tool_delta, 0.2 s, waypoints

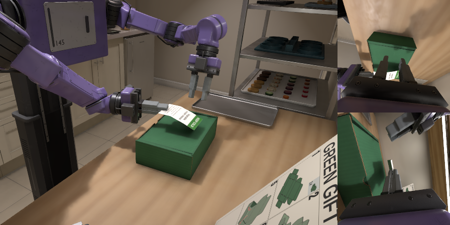R -1 316 689, 98 0 -18, 0 -100 1, 0. L 106 303 773, -15 94 -31, 90 0 -44, 31. Base. Camera 443, 2 43 90, 100 -4 0

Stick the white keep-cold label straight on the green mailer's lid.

R505500501500500500499 L499500500 B500500500
